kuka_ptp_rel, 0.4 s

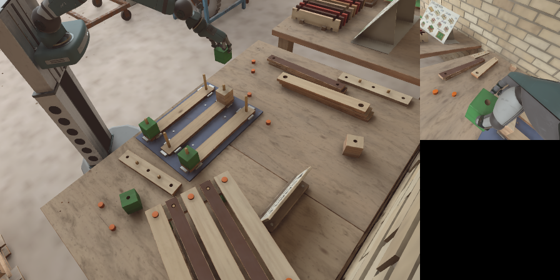R joints 16 59 55 25 28, 820 -193 1050, 19 24 -95, 78 -62 0, 33, tips 14 14 124, 15 79 125, 6 45 63. Torso joints 729. Base. Camera 757 -1257 1738, -4 63 -77, 99 -8 -12

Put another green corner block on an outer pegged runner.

PTP_REL {A1 0.08, A2 0.08, A3 -0.11, A4 0.06, A5 -0.07}
GRIP(17.9)
SET_base({forward -91.8, left -2.4, turn_left 3.32})
